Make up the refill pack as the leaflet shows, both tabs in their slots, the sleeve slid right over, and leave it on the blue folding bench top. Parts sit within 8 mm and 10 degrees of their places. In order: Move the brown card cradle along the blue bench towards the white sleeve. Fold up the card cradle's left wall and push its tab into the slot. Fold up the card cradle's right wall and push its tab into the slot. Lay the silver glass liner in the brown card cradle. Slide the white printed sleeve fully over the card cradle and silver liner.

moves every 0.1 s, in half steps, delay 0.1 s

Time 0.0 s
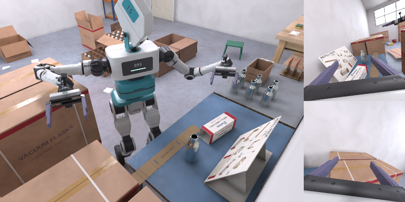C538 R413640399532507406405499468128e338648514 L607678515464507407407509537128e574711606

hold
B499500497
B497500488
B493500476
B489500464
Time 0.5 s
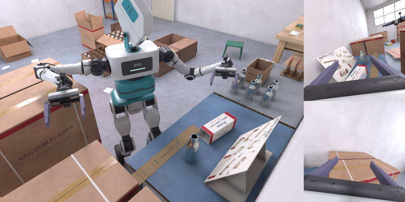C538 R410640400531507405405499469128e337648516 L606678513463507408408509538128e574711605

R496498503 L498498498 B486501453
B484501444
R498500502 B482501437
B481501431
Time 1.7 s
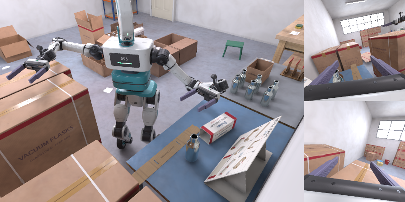C538 R322640481474507404403499526128e325648619 L548678467418507443444509582128e572711562

L502500500 B489501462
R502500498 B493500473
R501500496 L502502500 B496500486
R501502494 L504502499 B499500498
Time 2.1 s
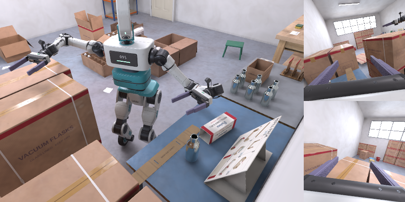C538 R311640504462507408407499538128e330648640 L533677462412507454455509589128e568711554

B500500507
B500500515
B500500524
B500500532
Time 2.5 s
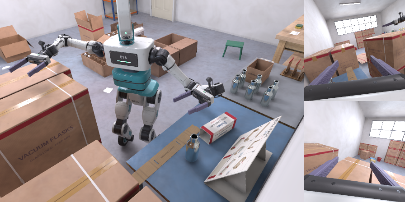C538 R314640499465507407406499535128e329648637 L537678465413507451452509587128e569711556

R502500498 L502500500 B500500539
B500500546
L500500502 B500500553
B500500559
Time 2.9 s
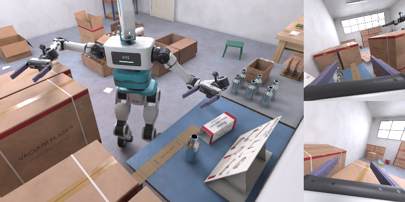C538 R328640481477507403403499523128e326649621 L555678476420507440441509580128e574711569

R502500500 B500500565
B500500569
R502498500 L502500500 B500500573
B500500576
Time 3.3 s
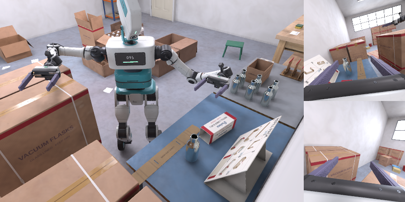C538 R356640456497507400400499503128e325649593 L578678497434507425426509566128e578711591

B500500579
R500500500 B500500580
B500500581
B500500580
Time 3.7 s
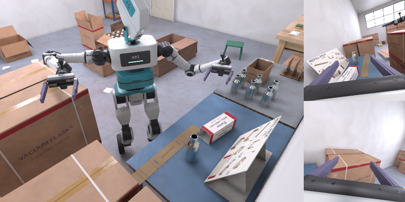C538 R395640434522507403402499478128e331649560 L600678529454507411412509546128e577711619

B500500579
B500500577
B500500574
B500500570
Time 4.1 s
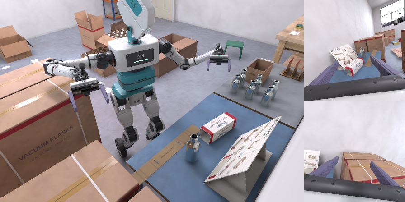C538 R432640423542507409409499458128e345649529 L613678560474507404404509526128e569711647

B500500565
B500500560
B500500554
B500500548
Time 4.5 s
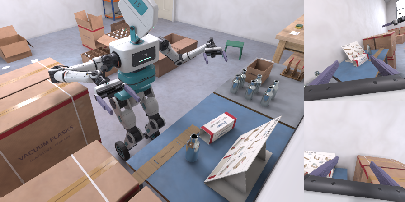C538 R473640421561507421421499439128e362649507 L618678594496507400400509504128e558711668

R498500500 L498500498 B500500540
B500500533
L500500498 B500500525
R498500500 B500500517
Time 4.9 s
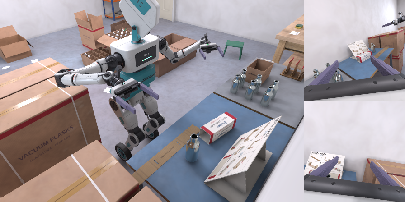C538 R494640424570507429429499430128e375649495 L618678613508507401401509492128e548711679

R496500499 L501500496 B500500508
hold
hold
hold
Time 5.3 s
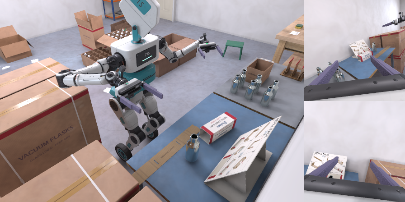C538 R497640424572507431430499428128e378648493 L618678615510507401401509490128e546711682

hold
R498508500511502490472 L499506494502498498500
R496518499526504480500 L498512486505498493500
R494534499546508464500 L495522476510496487500
R494548499564514449500 L494530469514492480500
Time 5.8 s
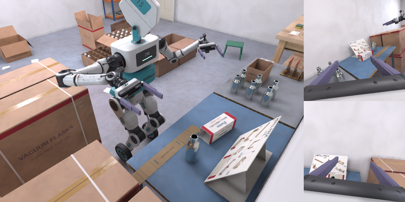C538 R497642424571508430430511430128e378648493 L617679614511508401401512490128e545711681

R492556499575518444500 L493534465513490478500
R492560499579520443500 L495536462513490478500
R494560499581522443500 L497538462515492476500
R494562501581526445500 L497538462515492476460
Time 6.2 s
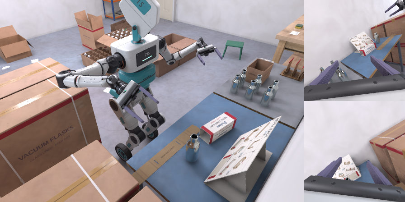C538 R495654424567518428440570461100e378649493 L616686606520516403405528485128e540716680

R496564503582528449500 L495536462513490476460
R499562504582532451500 L495534462513490474460
R501560504583536455500 L495534462513490474500
R504558503583540459500 L495534462511490474460
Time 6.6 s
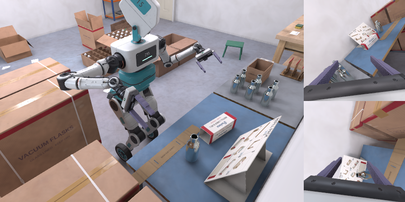C538 R494668424563536431474593525100e380652491 L615694598531521407414548483124e534720677

R507556507584544463500 L495534462511490474460
R511556509582546467500 L493532463511490474460
R515554508581550471500 L493532463510490472473
R517552510581554475500e564534463 L491532463510490472500
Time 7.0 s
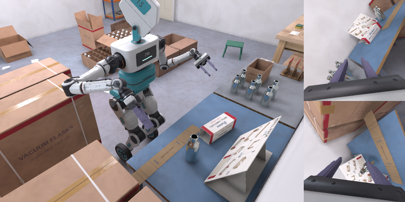C538 R496680426556560443517560578100e388658484 L614702589542522412427566481044e525725672

R522548511580558481500e578526461 L489530463510490472500
R526546513579562486500 L487530463510490472500
R530544512577564490500 L485530464510490472500
R530542512576566496500 L483528464512492472500
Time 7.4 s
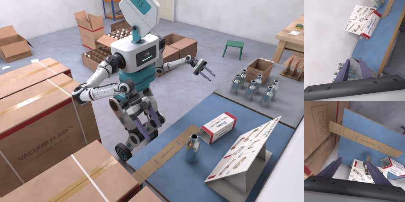C538 R500690428548579461554508584100e404665476 L612708582552519417442580482036e515729665

R532538512573568500500 L483528464512492472500
R536538513571572503500 L483528464510490472500
R536538511570574507500 L481526464510490472500
R536538509566574509500 L479526464512490472500
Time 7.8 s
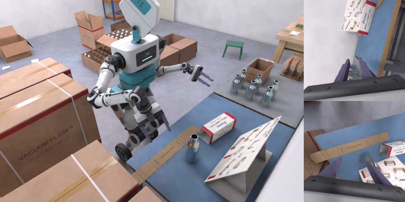C538 R508700431536593494590467529100e425668472 L608715573563513423465593487036e504731658

R534538510564576512500 L479526466512490472500
R529538508562576514500 L477524467513492474500
R523536507554570515500 L480522468511492476500
R515532508544560514500 L482520474509492479500
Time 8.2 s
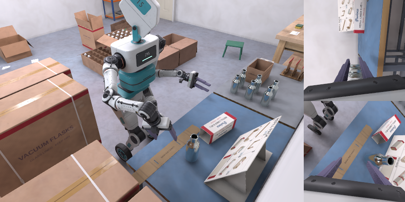C538 R515708434533592523589478460100e445667472 L604720565570505429487599494036e494731653

R509522505532544510500 L487512481508494485500
R504512501519526506500 L492506489505498491500
R502506500506512503500 L495502495501500496500
hold
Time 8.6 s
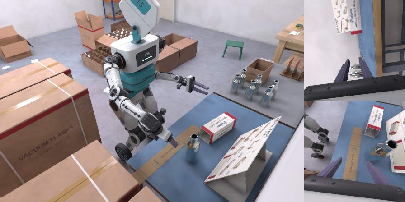C538 R518713435535587535571499430100e453665474 L601723561574501433499600500036e491730650

L500500500
hold
hold
hold
R500506500 L500504500
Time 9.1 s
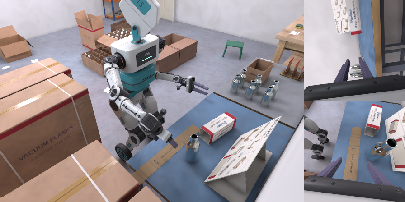C538 R518714435536587534569500428100e453666474 L601723560574500433500600500036e491730651

R500518500e496514499 L500518500e503516504
R500532500e498530498 L500532500e502534502
R500536498e500538500 L500538500e500542500
R500530500e500532500 L500530500e500534498
